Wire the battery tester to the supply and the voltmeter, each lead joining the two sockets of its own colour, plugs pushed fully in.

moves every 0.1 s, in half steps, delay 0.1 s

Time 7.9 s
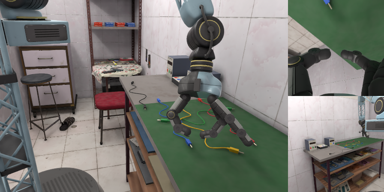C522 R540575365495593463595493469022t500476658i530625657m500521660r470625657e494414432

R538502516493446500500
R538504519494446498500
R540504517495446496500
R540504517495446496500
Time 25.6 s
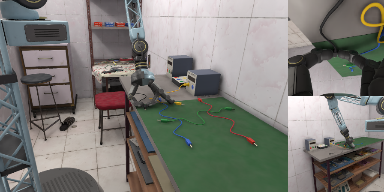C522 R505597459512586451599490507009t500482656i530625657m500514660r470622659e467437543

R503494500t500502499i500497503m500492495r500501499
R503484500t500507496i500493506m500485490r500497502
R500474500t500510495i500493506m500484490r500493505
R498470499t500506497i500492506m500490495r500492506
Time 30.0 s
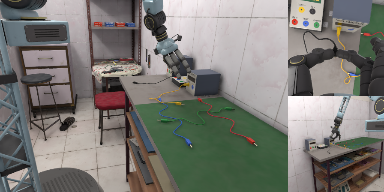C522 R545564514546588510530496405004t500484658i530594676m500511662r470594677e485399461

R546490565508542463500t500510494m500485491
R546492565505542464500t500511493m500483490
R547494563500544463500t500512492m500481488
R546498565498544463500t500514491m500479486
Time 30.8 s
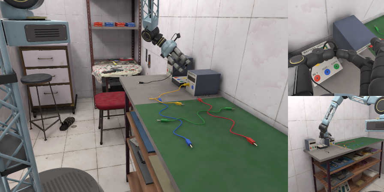C522 R566562541578556473467499406004t500484658i530594676m500511662r470594677e496426492

R520530530497508490500
R510526510
R502518504t500512493i500499500m500480487r500499500
R499508504t500509496i500498501m500485491r500497501
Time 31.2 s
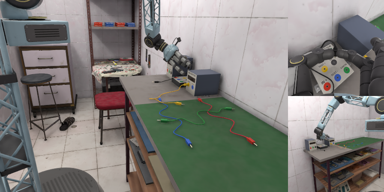C522 R570567546579551466461500408004t500484658i530594676m500511662r470594677e497438503

Rt500507496m500487492r500499500
Ri500500501
Ri500501500r500501499
Ri500505497r500506498
Ri500513493r500513493
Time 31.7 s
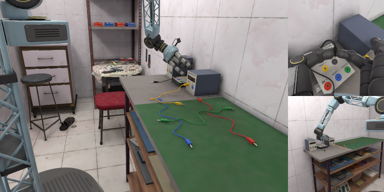C522 R570568547580550467461500408004t500483659i530594677m500510662r470593677e497439504

Ri500513493r500513493
Ri500513493r500513493
Ri500512492r500512492
Ri500512492r500512491
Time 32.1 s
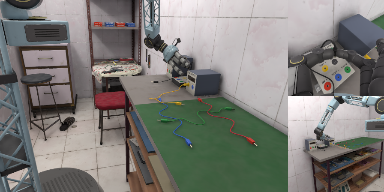C522 R570568547580551467461500408004t500483659i530607670m500510662r470608670e497439504

Ri500512491r500512491
Ri500511491
Ri500508493r500507495
hold
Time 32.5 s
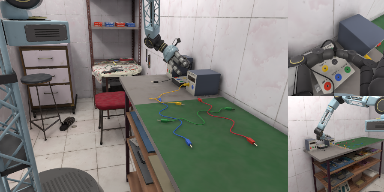C522 R570568547580551467461500408004t500483659i530622660m500510662r470623659e497439504

hold
R500508500496500492500
R498520499492500484500
R497530500486502469500
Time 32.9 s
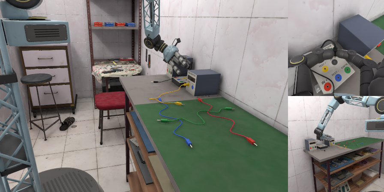C522 R570568547581549466461500408004t500483659i530626656m500510662r470625657e496440505

R497532500483502460500
R497534500487500470500
R497532500494500485500
R500522497
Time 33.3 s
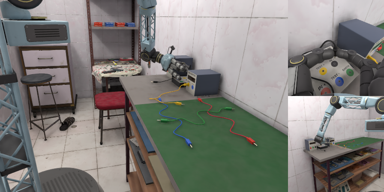C522 R570575547589527462461499408004t500483659i530626656m500510662r470624657e494455517

R500516500
R500508500
hold
hold
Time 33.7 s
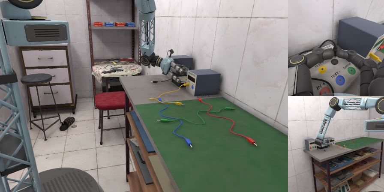C522 R570578546589524461460500408004t500483659i530626656m500510662r470624657e494460519

hold
R500504500
R499508502502498501500
R497514500504498501500
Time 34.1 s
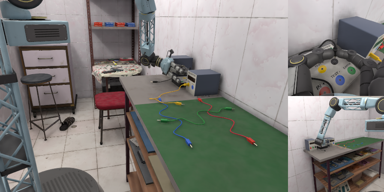C522 R570579546589524461460500408004t500483659i530626656m500510662r470624657e494460519

R496516499506498502500
R497518500
R499514502
R499510502
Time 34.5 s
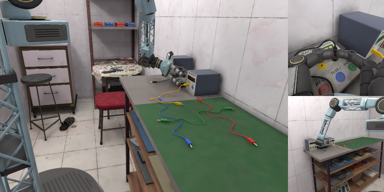C522 R569582546589526463462502408003t500483659i530626656m500510662r470624657e495461519

R500508500
hold
hold
Rt500506497m500490495r500503498
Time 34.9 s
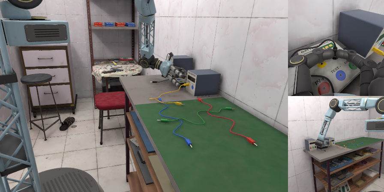C522 R569583546589526463462502408003t500483659i530626656m500510661r470624657e495463519

Rt500502499m500497498r500501499
R500500500t500499500m500501500r500499500
Rr500499501
Rt500498500
Rm500502500
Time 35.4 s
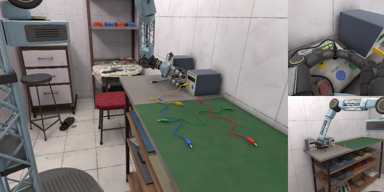C522 R569584547589526463462502408004t500483659i530626656m500511661r470624657e495463519

Rt500497500i500499500m500506500
Rt500496499i500499501m500507499
Rt500498499m500505499
Rt500500499
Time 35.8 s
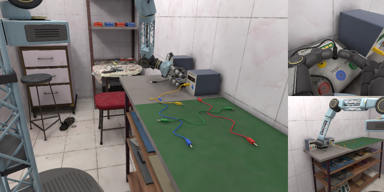C522 R569584547589526463462502408012t500480659i530625656m500515661r470625657e495463519

R500500500502502501500i500499501
R501498498506506509500
R504496498509510522500
R507494498516514535500
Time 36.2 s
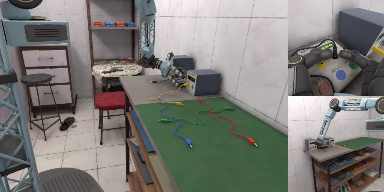C522 R569584546588529462460502408014t500480658i530625657m500518660r470625657e495462518

R508494496522520544500
R508492496527522548500
R508492496529520547500
R510492497529520544500e530484410
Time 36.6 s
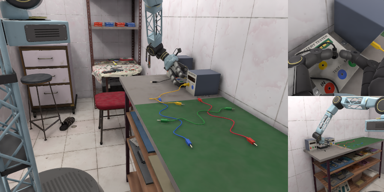C522 R570583546569558458447501415014t500480658i530625657m500518660r470625657e500453505

R508494499526518539500
R506498499518510523500
hold
hold
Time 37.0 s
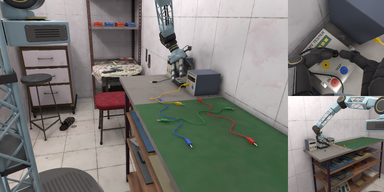C522 R571582545547580463437500422014t500480658i530625657m500518660r470625657e505450490

hold
hold
hold
Rm500499500
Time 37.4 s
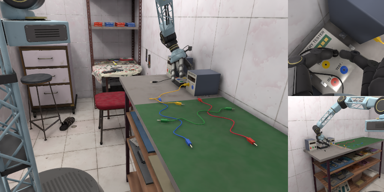C522 R571582546546581464438501422014t500480658i530625657m500518660r470625657e506450490

Rt500504501m500495500
Rt500505501
Rt500505500m500495500
Rt500500499m500498499
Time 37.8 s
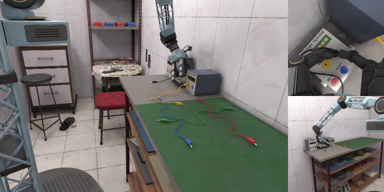C522 R571582546546581464438501422008t500483659i530625657m500515661r470625657e506450490

Rt500505496i500496504m500489494r500498502
Rt500511493i500493506m500482489r500494505
Rt500514492i500493506m500478486r500492507
Rt500511494i500492506m500483490r500492506
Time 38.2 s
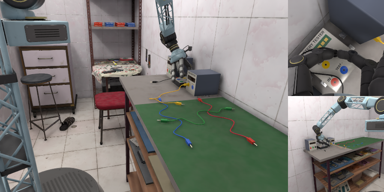C522 R571582546546581464438500422005t500483658i530620661m500512659r470621660e506450490

Rt500508496i500492506m500488494r500492506
Rt500506497i500492506m500491496r500492506
R500502500i500492505m500490495r500492505
R501508498i500492505r500492505
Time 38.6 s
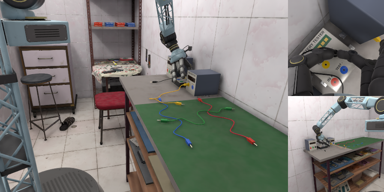C522 R571582546546581464438501422005t500484658i530611668m500512660r470612668e506450490

R501512498i500493504
R502512497t500508495i500493504m500487493r500493504
R501514498t500510495i500494503m500485492
R496514499499500502500t500511494i500495502m500483491
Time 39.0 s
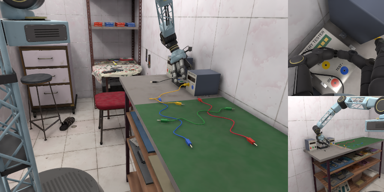C522 R571583546546581464438501422005t500484657i530602673m500512659r470603673e506451490

R496514499t500512494i500496502m500481490r500497501
R501514496t500514493i500496502m500480488
R502512497i500496502m500479488r500497501
R500512500i500497501r500496501
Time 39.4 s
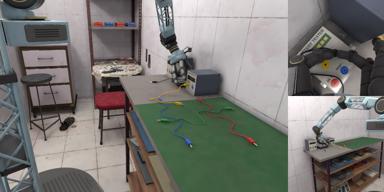C522 R571584546546581463438500422005t500484657i530597676m500512659r470598675e506452490

R500514500
R501514498
R502514497
hold
hold
R502516497
R502520497
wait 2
R501510498t500513493i500498501m500479488
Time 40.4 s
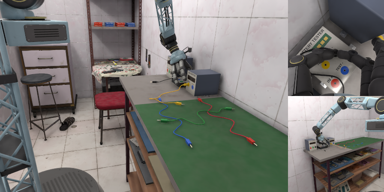C522 R571584546546581463437500422005t500484657i530597675m500512659r470594676e506453491

R500502500t500508495i500505497m500486492r500508497
R499502502t500499499i500512494m500499498r500519490
R500502500t500493501i500522487m500508501r500523486
R500502500t500492501i500519487m500510501r500519487
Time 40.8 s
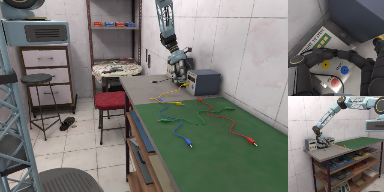C522 R571584546546581463437500422006t500483657i530601673m500512659r470603672e506452490

Rt500493502i500514490m500510502r500514489
R494496505t500496501m500505501
R487488510t500499500i500508493m500501500
R478468519i500505496
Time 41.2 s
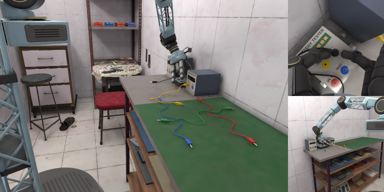C522 R571584546546581463437500422023t500476658i530620662m500522660r470623658e506452491

R467452520502498501500i500503497
R444450505504486505500
R428460483506472509500
R433472469506460515500
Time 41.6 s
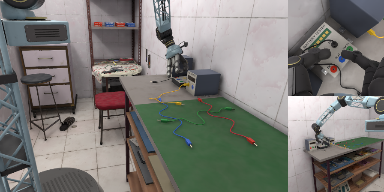C522 R563576549546582466441500419023t500476658i530624658m500522660r470625657e503443489

R448484466506452519500
R459490462506448519500e498454403
R464490461504448521500
R467490458503448522500
